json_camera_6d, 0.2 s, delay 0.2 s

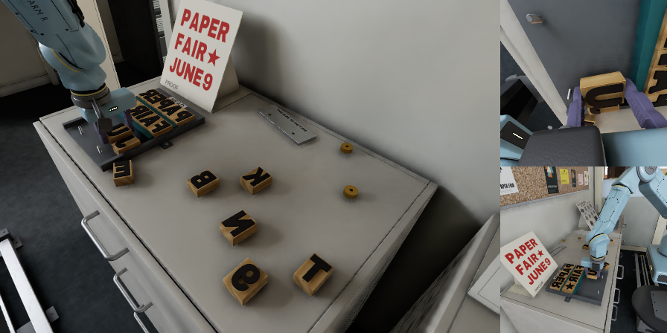R -312 -65 658, -3 74 67, 71 -46 53, 49. Base. Camera 434, 2 -74 -67
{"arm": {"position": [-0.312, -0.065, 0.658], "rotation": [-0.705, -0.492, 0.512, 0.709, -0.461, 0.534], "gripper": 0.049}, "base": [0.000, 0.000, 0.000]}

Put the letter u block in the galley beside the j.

{"arm": {"position": [-0.310, -0.056, 0.663], "rotation": [-0.704, -0.492, 0.512, 0.710, -0.460, 0.533], "gripper": 0.040}, "base": [0.000, 0.000, 0.000]}
